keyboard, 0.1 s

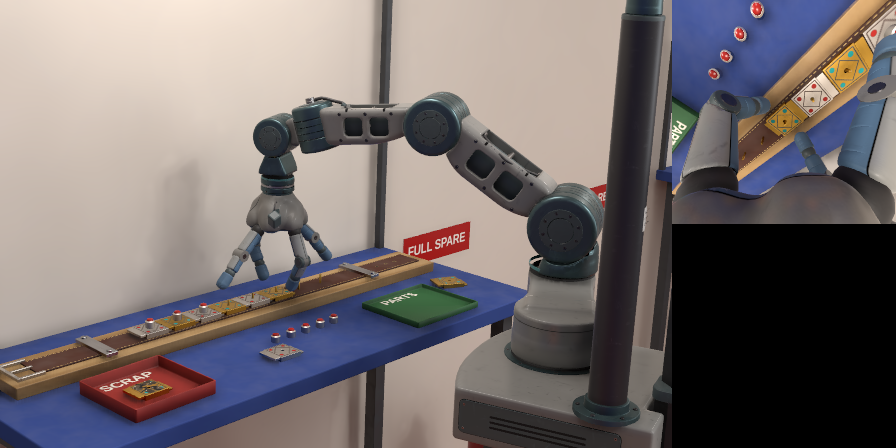R -93 639 1926, 0 100 0, -71 0 71, 54, tips 0 -38 157, 125 0 137, 0 35 156, -124 0 137. Base. Camera 703, 1 27 96, 100 -2 0

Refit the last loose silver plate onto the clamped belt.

> d1 s19
